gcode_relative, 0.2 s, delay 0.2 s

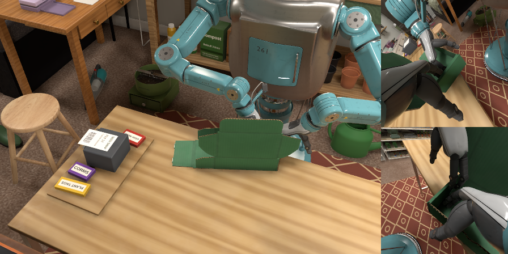R 406 55 751, -47 19 -86, 78 55 -30, 75, tips 15 2 124, 21 92 126, 4 93 125. L 462 158 791, -1 14 -99, -10 99 14, 96, tips 15 12 123, 21 -102 125, 4 -106 125. Base. Camera 1398 247 1728, -66 -32 -68, -42 91 -2

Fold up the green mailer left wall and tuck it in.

T1 G91 G1 X0.0 Y0.0 Z0.0 A0.0 B0.0 C0.0 S75.8
T2 G91 G1 X0.0 Y0.0 Z0.0 A0.0 B0.0 C0.0 S86.0
T2 M100 (index) 0.0 0.9 0.1
